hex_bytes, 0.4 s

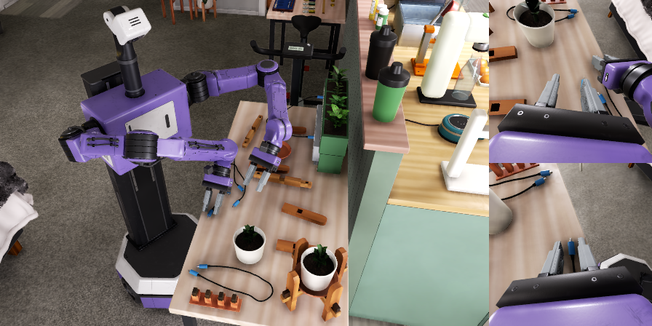R -127 1065 915, -25 68 -69, -94 0 33, 30. L 21 988 957, -43 68 -59, -81 0 59, 42. Base. Camera 1086, -1 68 73, 100 1 0

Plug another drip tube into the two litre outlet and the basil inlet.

800800800800800800FF18008008008008008008CB800800800
